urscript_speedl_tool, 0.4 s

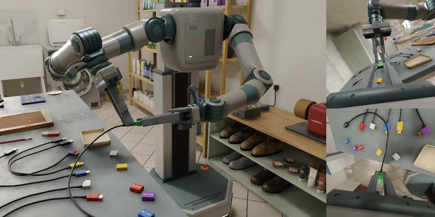R -109 298 797, 43 89 -15, -39 33 86, 19. L -63 308 815, -91 0 -42, -40 31 86, 40. Camera 418, 0 31 95, 100 1 0

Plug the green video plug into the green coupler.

speedl(in_tool([0.035, -0.057, -0.067, 0.02, 0.04, 0.35]), a=5) # right
rq_move(255) # right
speedl(in_tool([0.001, -0.001, -0.062, 0.00, 0.00, 0.00]), a=5) # left
rq_move(175) # left
